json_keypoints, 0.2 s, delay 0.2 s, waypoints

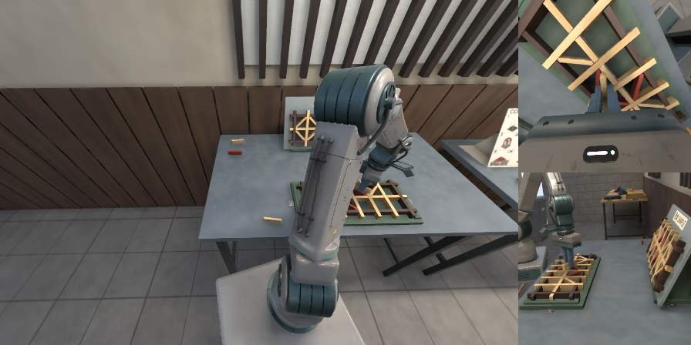R 302 -381 78, 0 0 -100, -65 76 0, 9. Base. Camera 0 127 622, 66 -19 -73, -28 -96 0
{"arm": {"points": [302.1, -381.2, 198.1, 311.7, -392.4, 78.1, 293.0, -370.4, 78.0]}, "base": [0.0, 0.0, 0.000]}

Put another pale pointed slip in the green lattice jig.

{"arm": {"points": [241.0, -431.5, 193.4, 246.3, -440.3, 73.5, 235.8, -423.3, 73.4]}, "base": [0.1, 0.0, 0.001]}
